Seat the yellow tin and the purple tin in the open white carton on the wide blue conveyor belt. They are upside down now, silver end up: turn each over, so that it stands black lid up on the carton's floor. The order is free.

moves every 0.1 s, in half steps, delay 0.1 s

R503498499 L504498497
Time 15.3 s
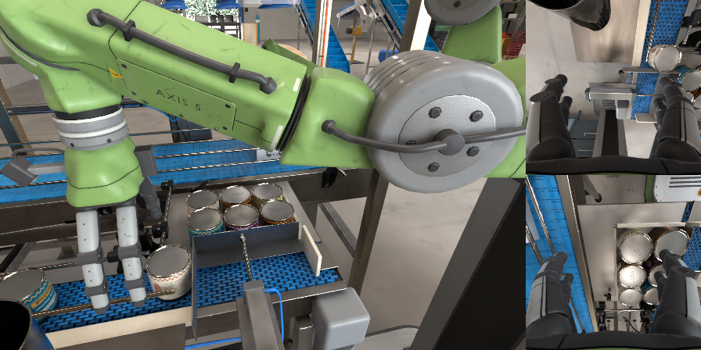C530 R501586450500600500522500402126t518426647i518574647m482574647r482426647e562540405 L457563311500600500478500598126t518574647i518426647m482426647r482574647e532518301

R503502495500496500500t500503501i500496501m500496501r500504501 L507504504497500505500
R503508490500488500500t500509503i500486504m500486504r500514504 L513512514495498513500
R503516486500480500500t500504501i500494502m500494502r500506502 L521518524492496520500
R503520481502474501500t500498499i500503499m500503499r500497499 L527522530489496526500
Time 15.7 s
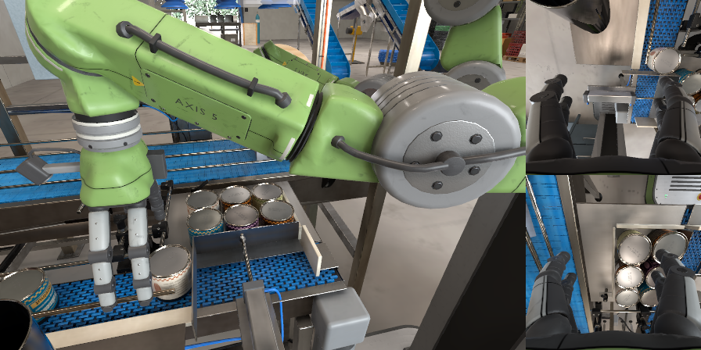C530 R501588449500600500528500404118t518432649i518566649m482566649r482434649e563540405 L458565313493600497477501597126t518574647i518426647m482426647r482574647e535522302

R502524479501470503500 L534526534486496531500
R501526476499468502500 L541526535485496533500
R501528476500466500500 L543526534485496533500
R500532473500464500500 L545526535484494535500
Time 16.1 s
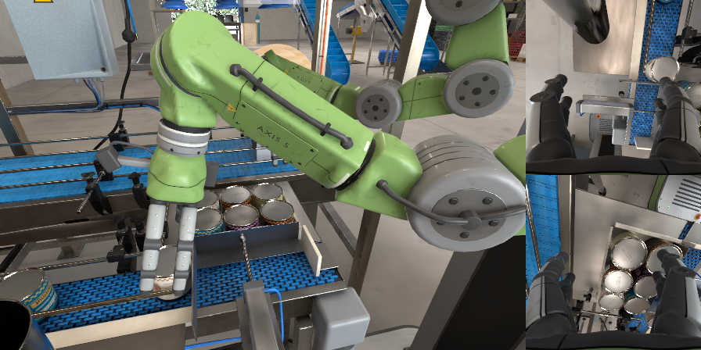C530 R501594444500600500549500413126t518428647i518571647m482571647r482429647e565542402 L465571320471595487473505596126t518574647i518426647m482426647r482574647e549540308

R499532475500466500500 L548524534484494535500
R501532476500468500500 L550526533484496535500
R501530476500468500500 L551526531484498535500
R500526478502470501500 L553526532486498536500
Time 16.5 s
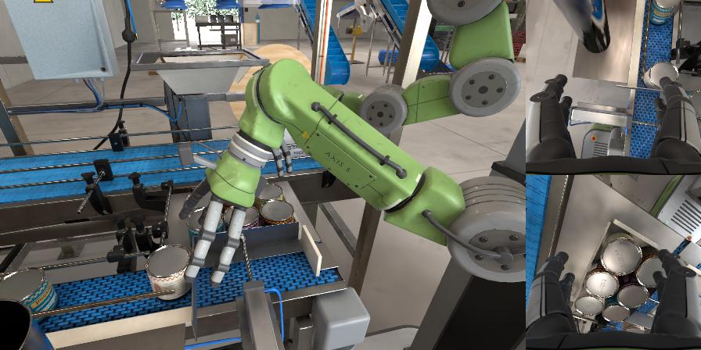C530 R501600440500600500568500426126t518427647i518572647m482572647r482428647e566545400 L473575326450584476468508594126t518574647i518426647m482426647r482574647e568555311

R500522482501474503500 L553524532487498534500
R501520485499478502500 L552524529489498535500
R502516488500482500500 L553524528488498536500
R502512488500486500500 L554526526488500536500
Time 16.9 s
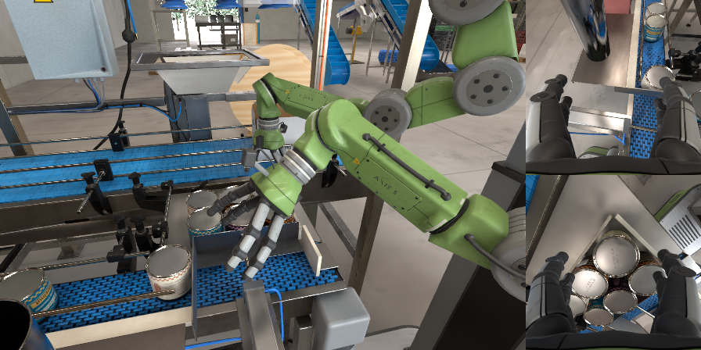C530 R501607436500600500582500443126t518428647i518572647m482572647r482428647e568547398 L485581334429562467464508593126t518574647i518426647m482426647r482574647e585564309

R500508491500490500500 L555526524490502537500
L554524521490502537500
L551524520491502536500
R503498499 L547524518491502531500
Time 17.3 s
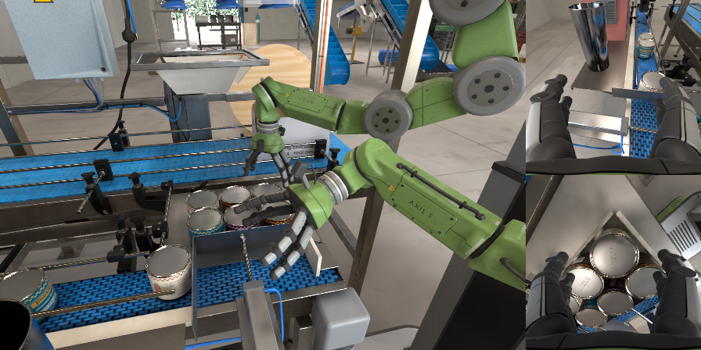C530 R500608434500600500586500448126t518428647i518572647m482572647r482428647e568548397 L495585339416540464463506593126t518574647i518426647m482426647r482574647e597570303

L542520515492502528500
L536516512494504524500
L531512509496504521500
L525510504495502518500
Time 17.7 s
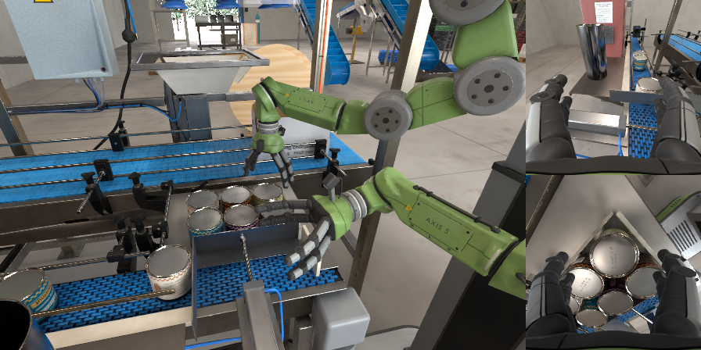C530 R500608434500600500586500448126t518428647i518572647m482572647r482428647e568548397 L504589343408517465465503594126t518574647i518426647m482426647r482574647e602572300

L517508502496500512500
L509502500500500504500
hold
hold
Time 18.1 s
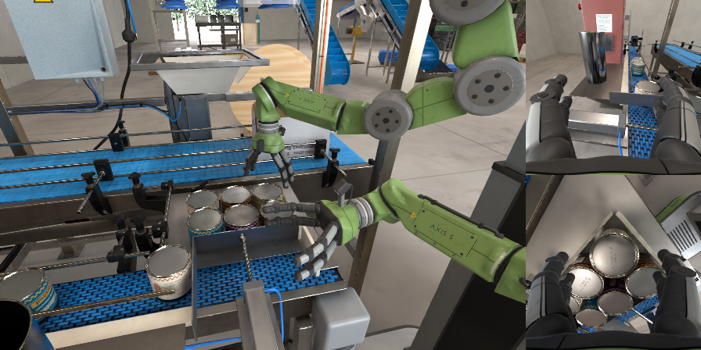C530 R500608434500600500586500448126t518428647i518572647m482572647r482428647e568548397 L507590344407510465465502594126t518574647i518426647m482426647r482574647e603572299

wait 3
R504496497 L504498497
hold
hold
R504504497
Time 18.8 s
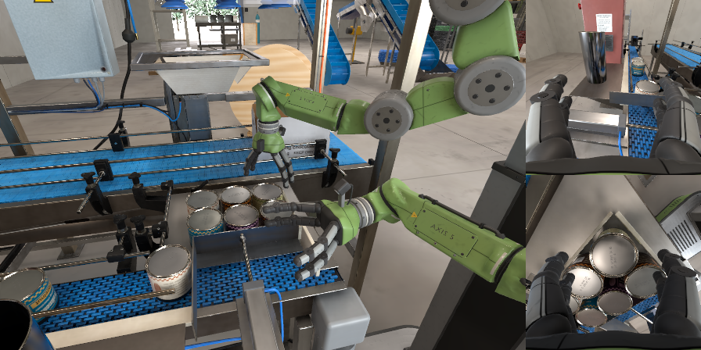C530 R501608434500600500586500448126t518428647i518572647m482572647r482428647e568548397 L507590344407510465465502594126t518574647i518426647m482426647r482574647e603572299

R504528497t500506500i500495500m500495500r500505500
R505552496t500512499i500490499m500490499r500510499
R502556496t500511499i500490499m500490499r500510499
R504550497t500509499i500490499m500490499r500510499
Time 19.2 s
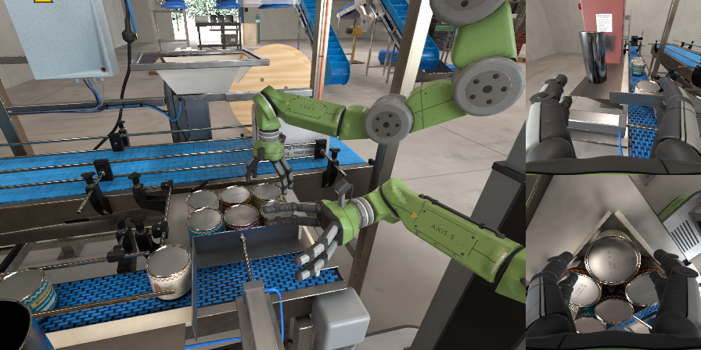C530 R501616434501600500586499448111t518437647i518564647m482564647r482436647e568550397 L507590344407510465465502594126t518574647i518426647m482426647r482574647e603572299

R503534499t500506500i500489500m500489500r500511500
R503520499t500505500i500488500m500488500r500512500
R504508497t500505500i500495500m500495500r500499500
Rt500506500i500495500m500501500r500498500
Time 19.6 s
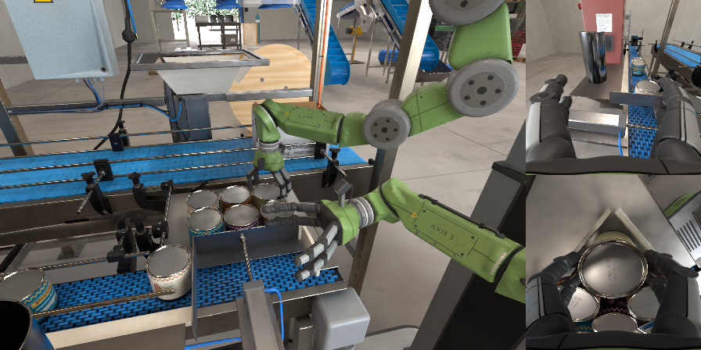C530 R501623434500600500585500448092t518444646i518553647m482554646r482444646e568553397 L507590344407510465465502594126t518574647i518426647m482426647r482574647e603572299

Rt500500501i500496500m500495501r500506501
Rt500508501i500480499m500478500r500525500
Rt500520500i500465495m500462495r500540496
Rt500527498i500458491m500455492r500549493
R500498500
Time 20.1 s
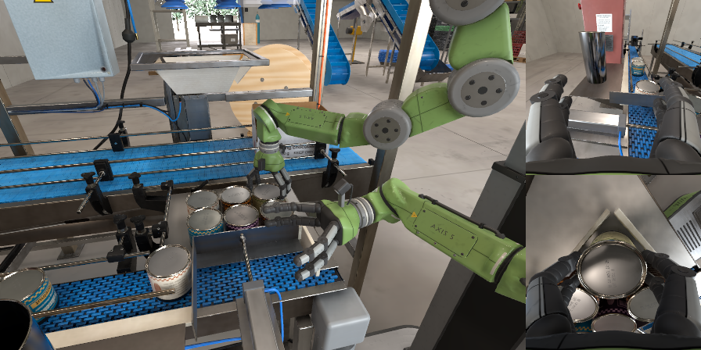C530 R501623434500600500585500448083t519448647i518547647m482551647r482444646e569553397 L507590344407510465465502594126t518574647i518426647m482426647r482574647e603572299

Rr500549492
R500494500m500456492
R498476499r500548493
R497452501
R498428499
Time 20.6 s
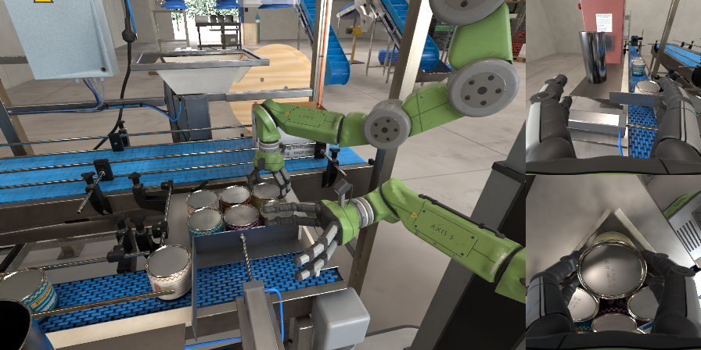C530 R501622434500600500585500448081t519449647i518546647m482551647r482444646e568553397 L507590344407510465465502594126t518574647i518426647m482426647r482574647e603572299

R501414498
R502402496e497458501 Le500502500
R502394492500498500500
R492406469498490499500e492468498
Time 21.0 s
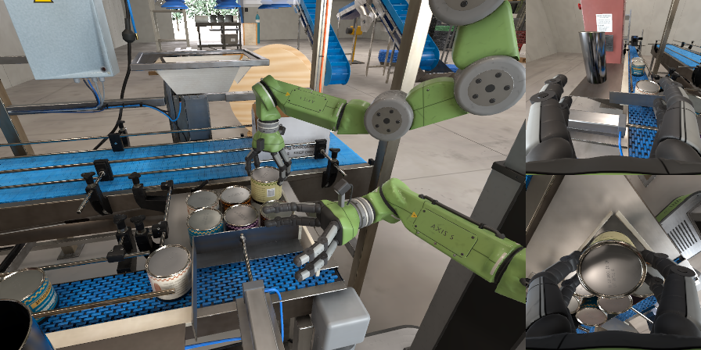C530 R500604434500600500586500448081t519449647i518546647m482551647r482444646e568546397 L507590344407510465465502594126t518574647i518426647m482426647r482574647e603572299

R479426442499480497500e485484494
R467450420499474497500e480490490
R464468409499472497500e478490486
R465480403497470496500
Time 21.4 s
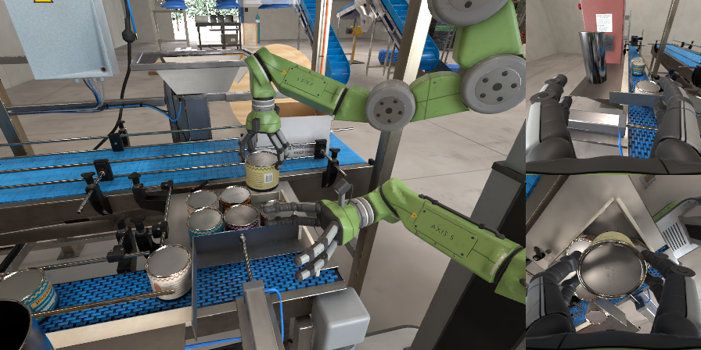C530 R496589423501600500591499460081t519449647i518546647m482551647r482444646e566542396 L507590344407510465465502594126t518574647i518426647m482426647r482574647e603573299

R466486401497468496500
R467490402497468496500
R469492403498470499500
R469492403498470499500
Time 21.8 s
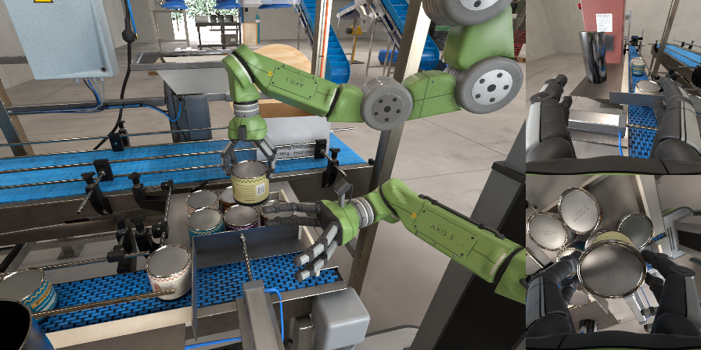C530 R488586402505600500598496482081t519449647i518546647m482551647r482444646e560539392 L507590344407510465465502594126t518574647i518426647m482426647r482574647e603572299

R470494401499468497500 L504498502
R472494402499470497500e463484472 L511498514
R473494405496470498500e464484470 L515496528
R475492413496472498500e464484470 L504496545
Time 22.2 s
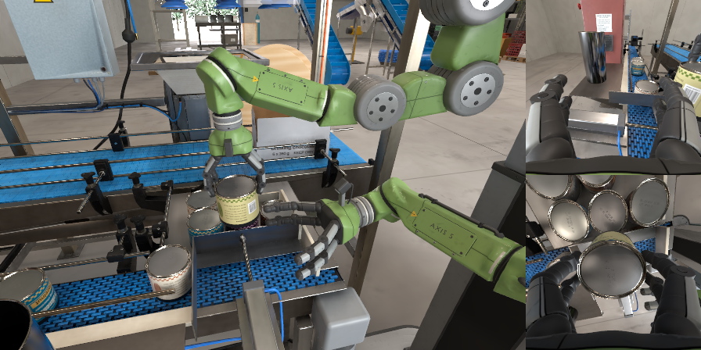C530 R481586381507600502600493505081t519449647i518546647m482551647r482444646e553537386 L508590345407510465465502594126t518574647i518426647m482426647r482574647e603572300

R479492419498476499500e466484471 L484498557
R481494429498478499500 L462500557
R484494440498480499500 L446502544
R488492449498484499500 L439504522
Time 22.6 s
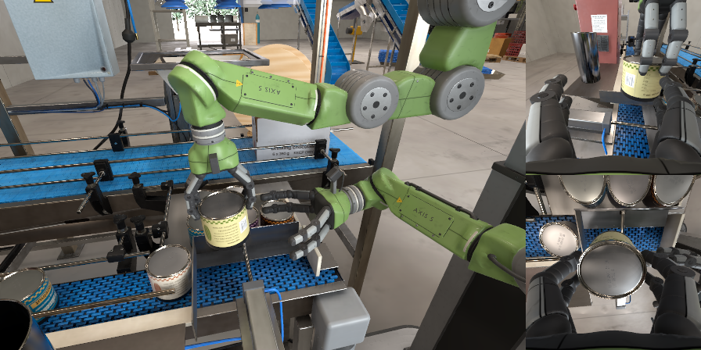C530 R476585363509600502596491525081t519449647i518546647m482551647r482444646e545533379 L504590356407510465465502594126t518574647i518426647m482426647r482574647e598571311

R493492458498488499500 L440506503500502500500
R498494474500492500500 L446504490
L456502484
R503494499499500502500i501460491m501456492r501548493 L464504483
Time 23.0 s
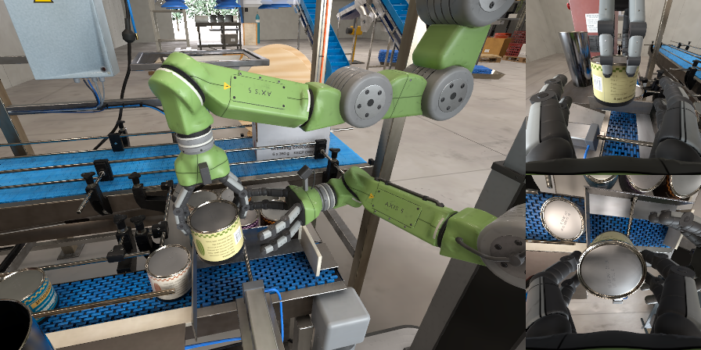C530 R473585354510599503593490534081t519449647i518546647m482551647r482444646e541532375 L491591359407510465465502594126t518574647i518426647m482426647r482574647e590568318

Ri501460491m501456492r501548493 L471502487
Ri501460491m501456492r501548493 L484500492
Ri501460491m501456492r501548493
Ri501460491m501456492r501548493
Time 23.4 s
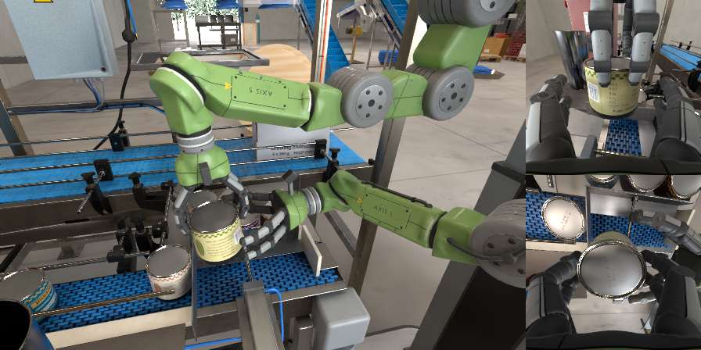C530 R473585354509600502593491534081t519449647i518546647m482551647r482444646e541532375 L484592356407510465465502594126t518574647i518426647m482426647r482574647e588567318

Ri501460491m501456492r501548493
Ri502460491m502456492r502548493
Ri502460491m502456492r502548493
Ri502460491m502456492r502548493
Ri502460491m502456492r502548493 L504498502
Ri502460492m502456492r502548493
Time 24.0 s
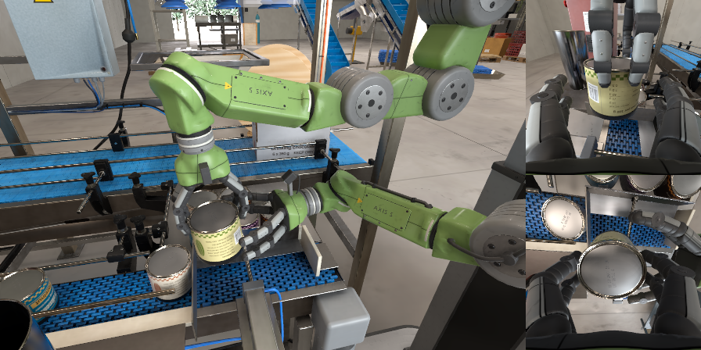C530 R473585354509600502593491534081t519449647i518546647m482551647r482444646e541532375 L484592356407510465465502594126t518574647i518426647m482426647r482574647e588567318

Ri502460492m502456492r502548493 L503498499
Ri502460491m502456492r502548493
Rt498525498i502460491m502456492r502548493
Ri502460492m502456492r502548493 L492498494t500494500i500506500m500506500r500494500
Ri502460492m502456492r502548493 L473500486t500489500i500511500m500511500r500489500
R503496499i502460492m502456492r502548493 L464500482t500489500i500512500m500512500r500488500
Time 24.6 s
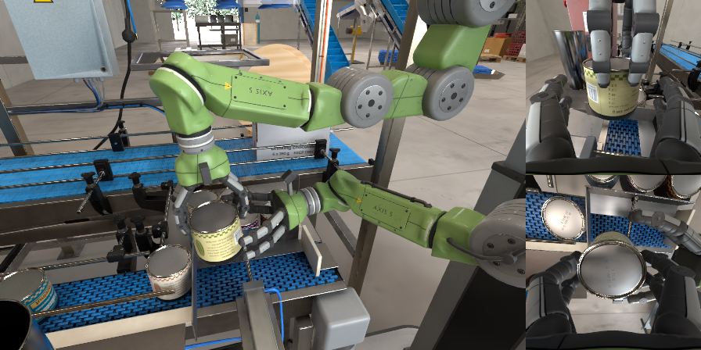C530 R473585354509600502593491534081t519449647i518546647m482551647r482444646e541532375 L483592356407510465465502594126t518572647i518428647m482428647r482572647e587567318

Ri502460492m502456492r502548493 L468500483501500498500t500491500i500511500m500511500r500489500
Ri502460492m502456492r502548493 L477500488t500494500i500511500m500511500r500489500
Ri502460492m502456492r502548493 L488498492t500495500i500504500m500504500r500496500
Ri502460491m502456492r502548493 L496498495t500495500i500504500m500504500r500502500
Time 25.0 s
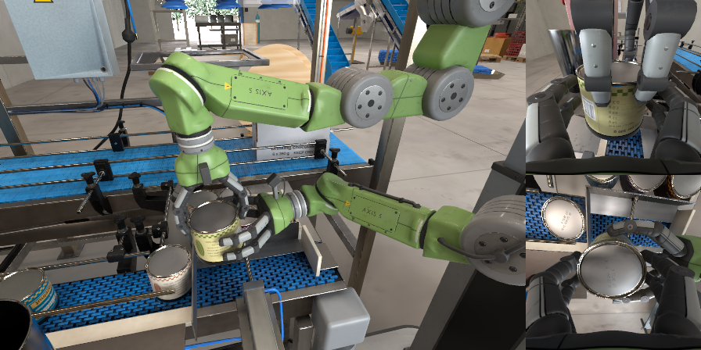C530 R473585354509600502593491534081t519449647i518546647m482551647r482444646e541532375 L476592353407511465465502594100t518559647i518443647m482443647r482558647e584566319

Rt499525498i502460491m502456492r502548493 Lt500499501i500506501m500506501r500493501
Ri502460491m502456492r502548493 Lt500491502i500522500m500522500r500475501
Ri502460492m502456492r502548493 Lt500479501i500537497m500537497r500461497
Ri502460492m502456492r502548493 Lt500474500i500541495m500541495r500457496
